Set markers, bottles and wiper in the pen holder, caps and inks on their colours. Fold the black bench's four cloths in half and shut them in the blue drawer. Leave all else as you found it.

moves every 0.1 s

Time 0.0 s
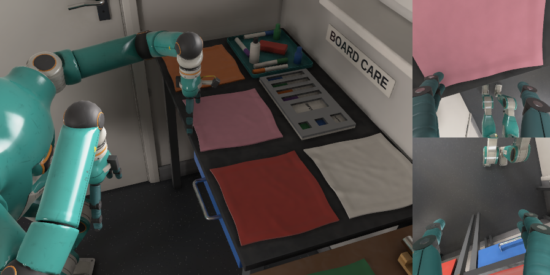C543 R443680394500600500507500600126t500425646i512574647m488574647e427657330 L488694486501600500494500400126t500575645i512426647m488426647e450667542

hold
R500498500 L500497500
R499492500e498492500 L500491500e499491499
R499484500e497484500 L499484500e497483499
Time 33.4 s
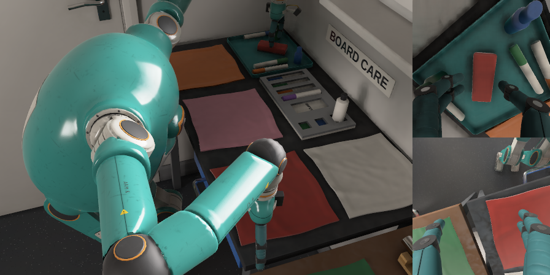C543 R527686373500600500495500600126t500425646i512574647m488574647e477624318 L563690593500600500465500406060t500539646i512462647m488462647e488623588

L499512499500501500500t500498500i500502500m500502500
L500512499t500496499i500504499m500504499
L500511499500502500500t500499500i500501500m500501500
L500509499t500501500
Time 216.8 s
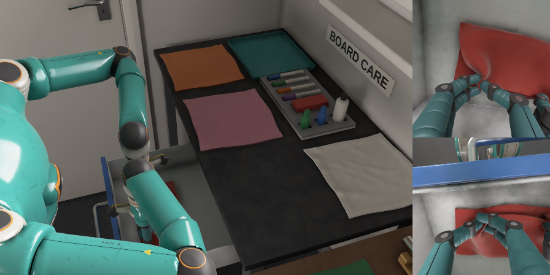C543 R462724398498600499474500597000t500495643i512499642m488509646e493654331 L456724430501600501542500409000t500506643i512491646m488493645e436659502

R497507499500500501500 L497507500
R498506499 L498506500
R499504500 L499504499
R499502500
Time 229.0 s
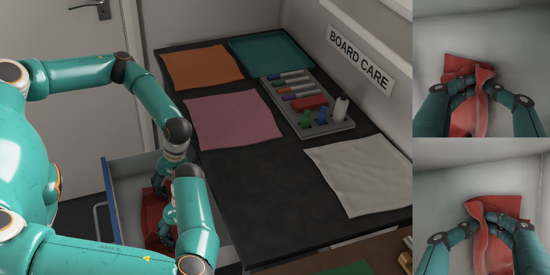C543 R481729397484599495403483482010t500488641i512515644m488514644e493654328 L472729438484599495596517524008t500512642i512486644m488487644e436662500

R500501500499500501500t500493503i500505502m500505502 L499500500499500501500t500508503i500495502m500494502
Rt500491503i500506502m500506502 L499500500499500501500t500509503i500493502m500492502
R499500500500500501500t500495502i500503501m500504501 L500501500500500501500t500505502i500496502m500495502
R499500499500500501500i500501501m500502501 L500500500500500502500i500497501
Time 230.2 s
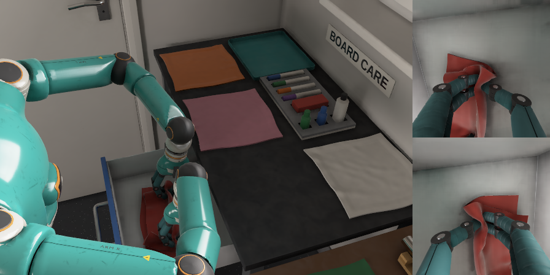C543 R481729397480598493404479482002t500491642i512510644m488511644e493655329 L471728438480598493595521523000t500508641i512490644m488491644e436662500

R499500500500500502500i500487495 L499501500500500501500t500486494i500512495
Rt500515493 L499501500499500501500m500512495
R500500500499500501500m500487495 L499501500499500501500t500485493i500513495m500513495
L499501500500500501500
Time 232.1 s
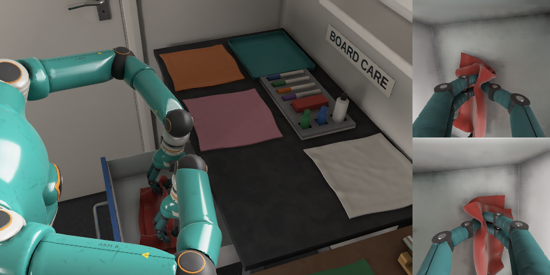C543 R478721397475597492406474480001t500492643i512509645m488510645e493651328 L468721437476597492594526524000t500507642i512491645m488491645e437659501

R495487499499499502500i500486494 L494487499500500502500m500514494
R495487499500498502500 L494488499500500502500
R495488498 L494488498500499502500i500515493m500515493
R495488498500499501500 L493488498
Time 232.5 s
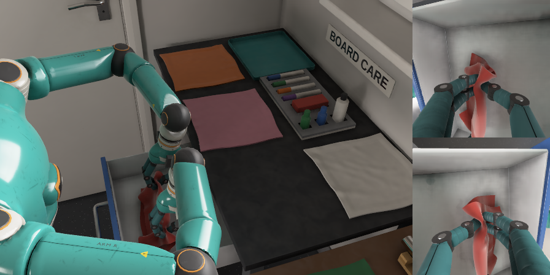C543 R475715396473596491406472478001t500491643i512509645m488510645e493648328 L465715436473596492593528525000t500507643i512491645m488491645e437656502

R495488499500499502500t500517491 L493488498500499501500
R494489499 L492488498499499502500
R494489498499499501500 L492489499
R494488498499499502500 L492489498500499502500
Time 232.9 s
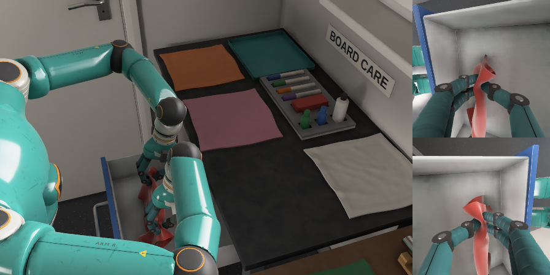C543 R473710395471595490407470477001t500492643i512509645m488510645e494646327 L461710435471595491592530526000t500507643i512491645m488491645e436654503

R494489498500499502500 L492488498
R494489498 L492488498500499502500
R494489498500499501500 L492489498500499502500
R494489498 L493489498
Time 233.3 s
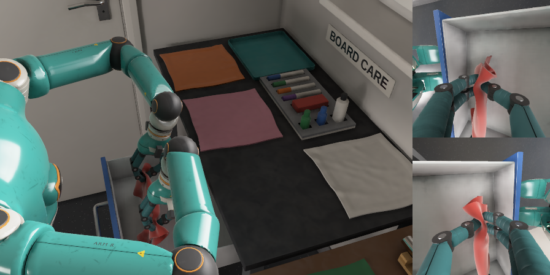C543 R470705395470595490408468476001t500492643i512509645m488510645e494644326 L458705434469595490591532527000t500507643i512491645m488491645e436652503

R494489498499499502500 L493489499500499501500
R494489498 L493489499500499502500
R495491499500499501500 L493491498500499502500
R496493499500499501500 L495493498
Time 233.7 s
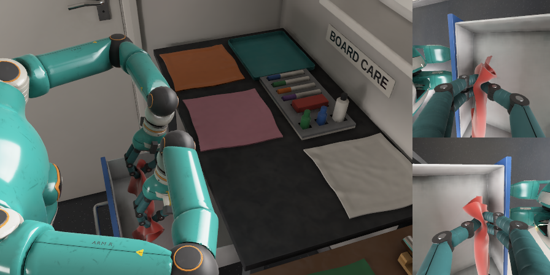C543 R467701394468594490409466475001t500492643i512509645m488510645e494642326 L455701433468594490590534529000t500507643i512491645m488491645e436650504

R497495499 L497495499
hold
hold
L500500500
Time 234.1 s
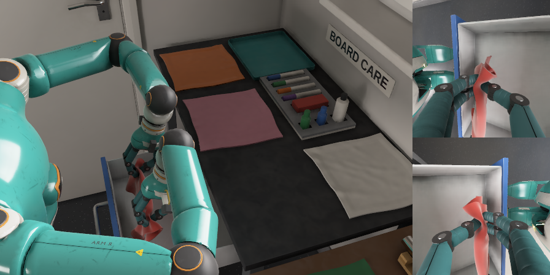C543 R467700394467594489409466475001t500492643i512509645m488510645e494642326 L454700433468594490590534529000t500507643i512491645m488491645e436649504

hold
hold
hold
hold
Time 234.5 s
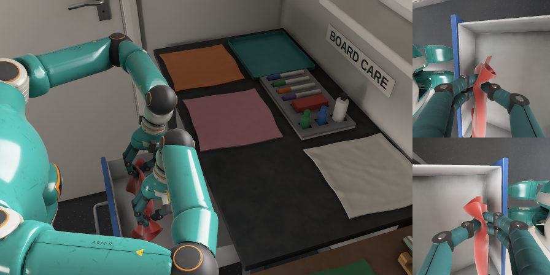C543 R467700394467594489409466475001t500492643i512509645m488510645e494642326 L454699433468594490590534529000t500507643i512491645m488491645e436649504

hold
hold
R497501499 L496502499
R493503497500499501500e500498498 L492503498500500501500
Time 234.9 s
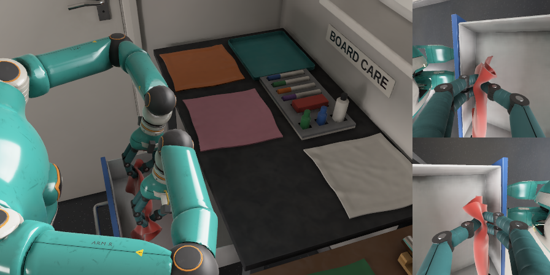C543 R466700394467594489410466474001t500492643i512509645m488510645e494642326 L453700433467594490590534529000t500507643i512491645m488491645e436650504

R489504496 L489504498
R488505496500499501500 L488505497500500501500
R487506495500499501500 L487506497499500501500
R487506495500499502500 L486506496499500502500
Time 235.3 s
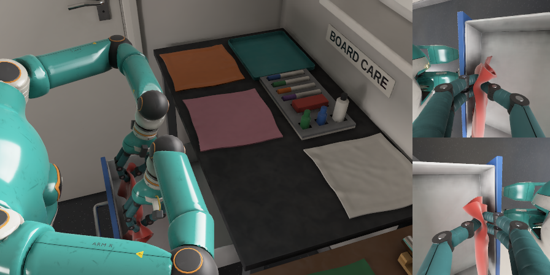C543 R460702392466593489411464473001t500492643i512509645m488510645e493642325 L448702431466593489589536528000t500507643i512491645m488491645e435651505

R487506496500499502500 L486506496
R488507496500499501500 L488507497500500501500
R491507497500499501500 L492507498
R496507499 L496507499
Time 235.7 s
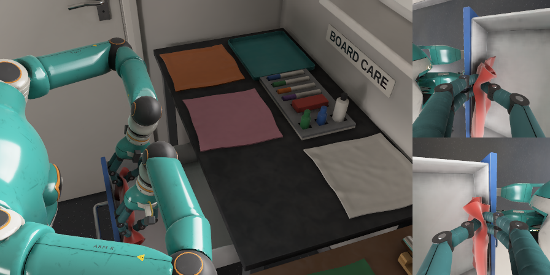C543 R456705390464593488412462472001t500492643i512509645m488510645e493645325 L443705430465593489589537528000t500507643i512491645m488491645e434654505

R500507500 L500508500500500501500
R503507500 L503508501
R506507501500500501500 L506506502500500501500
R508506503500500502500 L507505502499500502500
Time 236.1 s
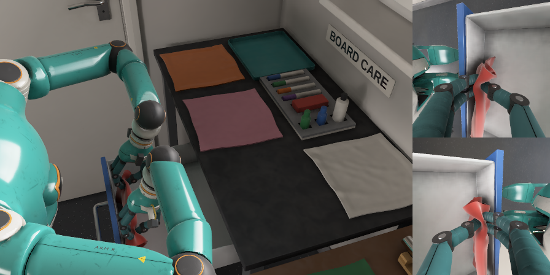C543 R458709391463592488412461472001t500492643i512509645m488510645e493647325 L445708430463592489588538528000t500507643i512491645m488491645e434656505

R509504503 L508504503
R508504503499500501500 L509504503500500501500
R508504502499500502500 L509504503500499502500
R509504502 L508504503
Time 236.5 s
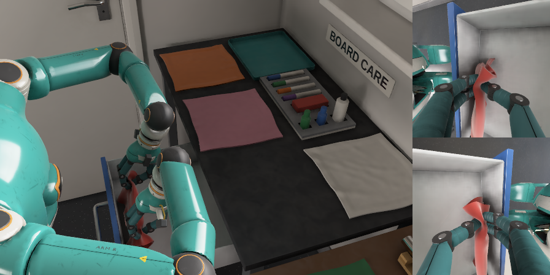C543 R461710392461591487413459472001t500492643i512509645m488510645e493649326 L449710432461591487587541528000t500507642i512491645m488491645e434657504

R509505503500500501500 L508505503499500501500
R508505503 L509505503
R508506502 L508506502
R507506502 L507506502
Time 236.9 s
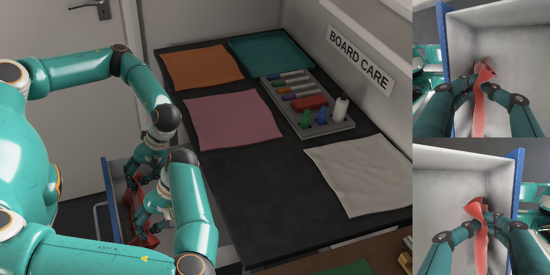C543 R465713393460591487414458472001t500492643i512509645m488510645e493650327 L452713433460591487586542528000t500507642i512491645m488491645e435658504

R507506502 L507506502
R507506503 L507506502
R507507503 L507507502
R507507502e500500504 L508507502
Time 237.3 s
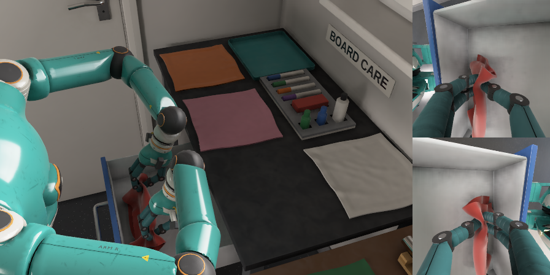C543 R468716394460591487414458472001t500492643i512509645m488510645e493652328 L455716434460591487586542528000t500507642i512491645m488491645e435659503

R507506502 L507506502
R507506502500500500500 L507506503
R507507502 L507507502
R507506502 L507506502
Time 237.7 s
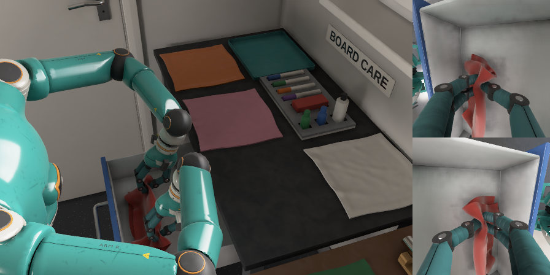C543 R471718395460591487414458472001t500492643i512509645m488510645e493652329 L458718435460591487586542528000t500507642i512491645m488491645e436660502

R506506502500500499500 L506506502501500499500
R505506502501500498500 L505506502501500498500
R505507502501500498500 L505506501
R506507502501500498500 L505507501500500498500
